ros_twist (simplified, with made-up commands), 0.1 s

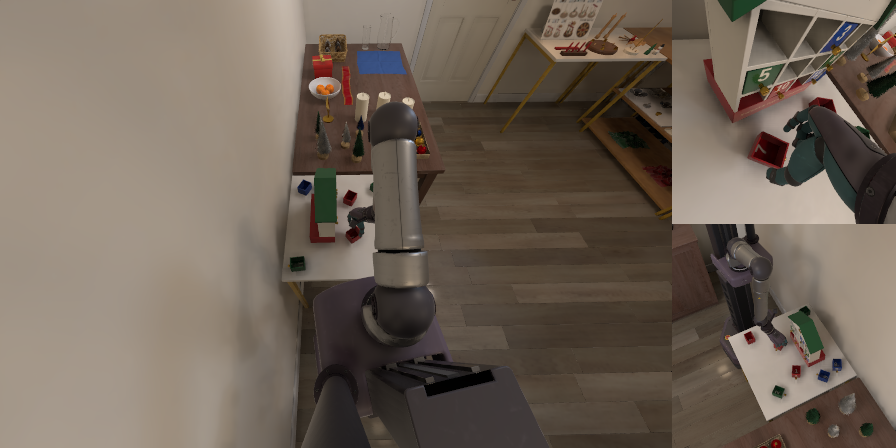R 457 -31 72, -16 5 -99, 93 35 -13, 44, tips 15 6 124, 15 87 126, 7 44 74, -10 40 64, -21 39 58. Base. Camera 8 141 935, 49 -9 -87, -19 -98 0

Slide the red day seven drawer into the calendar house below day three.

twist: {linear: {x: 0.014, y: -0.043, z: -0.026}, angular: {x: 1.00, y: 0.15, z: 0.10}}
gripper: {position: 0.044}
thumb: {thumb_x: 0.000, thumb_y: 0.000, thumb_z: 0.000}
index: {index_x: 0.000, index_y: 0.000, index_z: 0.000}
middle: {middle_x: 0.000, middle_y: 0.000, middle_z: 0.000}
ring: {ring_x: 0.000, ring_y: 0.000, ring_z: 0.000}
little: {little_x: 0.001, little_y: -0.004, little_z: 0.012}
cmd_vel: {linear: {x: 0.000, y: 0.000}, angular: {z: 0.00}}
